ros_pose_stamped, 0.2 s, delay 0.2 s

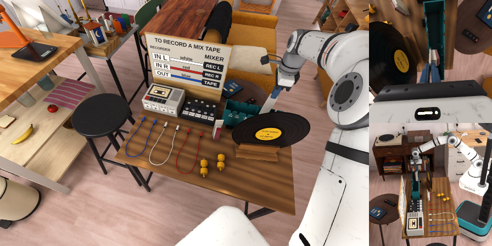R 562 403 274, 3 -2 -100, 80 60 1, 4. Base. Head 55 55. Camera -34 209 779, 34 47 -82, 81 -58 0
pose: {position: {x: 0.5622, y: 0.4025, z: 0.2741}, orientation: {x: 0.446, y: 0.895, z: -0.005, w: 0.017}}
gripper: {position: 0.0042}
base: {forward: 0.0000, left: 0.0000, turn_left: 0.000}
head: {pan: 0.952, tilt: 0.953}

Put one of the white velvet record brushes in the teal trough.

pose: {position: {x: 0.5620, y: 0.4020, z: 0.2661}, orientation: {x: 0.446, y: 0.895, z: -0.005, w: 0.017}}
gripper: {position: 0.0001}
base: {forward: 0.0002, left: 0.0000, turn_left: 0.000}
